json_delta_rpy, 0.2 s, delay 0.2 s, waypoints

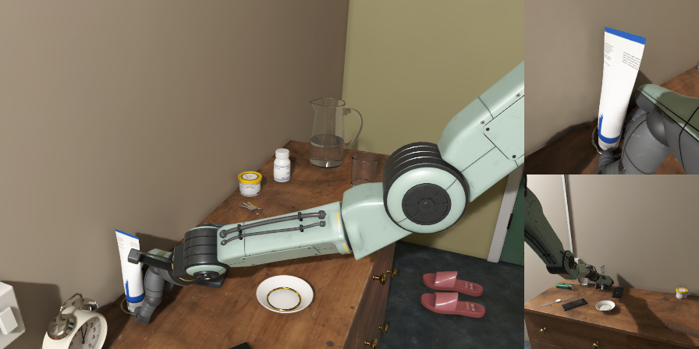R 814 88 5, 41 29 -87, 57 -82 0, 27, tips 21 24 133, 22 88 133, 8 53 80, -13 50 71. Camera 309 627 612, 37 -83 -42, -91 -41 0

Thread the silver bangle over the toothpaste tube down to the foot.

{"arm": {"position": {"x": 0.0, "y": 0.1, "z": 5.8}, "grip": 0.32, "thumb": {"thumb_x": -3.0, "thumb_y": -8.3, "thumb_z": 8.6}, "index": {"index_x": -1.3, "index_y": 5.2, "index_z": 7.0}, "middle": {"middle_x": 0.0, "middle_y": -0.4, "middle_z": 10.0}, "ring": {"ring_x": -0.1, "ring_y": -2.3, "ring_z": 8.3}}}
